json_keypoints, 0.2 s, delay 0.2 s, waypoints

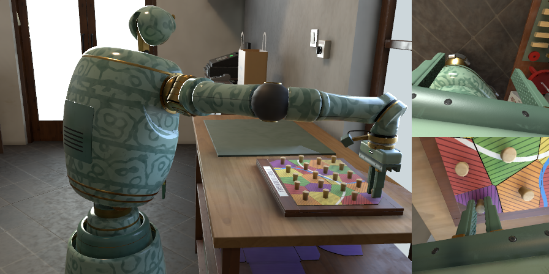R 327 -728 842, 0 0 -100, 62 79 0, 14. L 348 255 491, -1 0 -100, 65 -76 0, 110. Base. Camera -627 -1061 1243, 68 68 -28, 71 -71 2
{"right": {"points": [326.6, -728.2, 962.1, 316.1, -741.7, 842.1, 337.3, -714.8, 842.1]}, "left": {"points": [348.8, 255.4, 611.4, 389.9, 205.3, 491.3, 306.0, 304.6, 491.6]}, "base": [0.0, 0.0, 0.000]}

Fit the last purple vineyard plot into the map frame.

{"right": {"points": [327.2, -727.7, 962.6, 309.9, -750.4, 842.7, 344.3, -705.9, 842.5]}, "left": {"points": [348.4, 255.4, 611.4, 389.8, 205.3, 491.4, 305.9, 304.6, 491.4]}, "base": [-0.3, -0.3, 0.000]}
